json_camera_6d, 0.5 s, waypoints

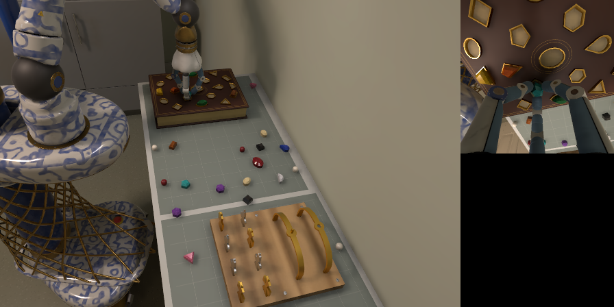R -135 -198 1059, -7 70 71, 86 41 -32, 19, tips 0 -16 146, 15 9 146, -16 9 146. Base. Camera 711, 7 -69 -72
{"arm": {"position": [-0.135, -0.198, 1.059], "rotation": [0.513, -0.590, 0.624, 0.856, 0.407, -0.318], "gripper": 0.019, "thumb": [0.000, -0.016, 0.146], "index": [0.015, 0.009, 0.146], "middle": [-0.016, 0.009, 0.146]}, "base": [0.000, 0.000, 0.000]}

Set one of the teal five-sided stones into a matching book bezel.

{"arm": {"position": [-0.136, -0.193, 1.063], "rotation": [0.504, -0.595, 0.626, 0.861, 0.402, -0.311], "gripper": 0.004, "thumb": [0.000, -0.012, 0.144], "index": [0.009, 0.005, 0.143], "middle": [-0.009, 0.005, 0.143]}, "base": [0.000, 0.000, 0.000]}
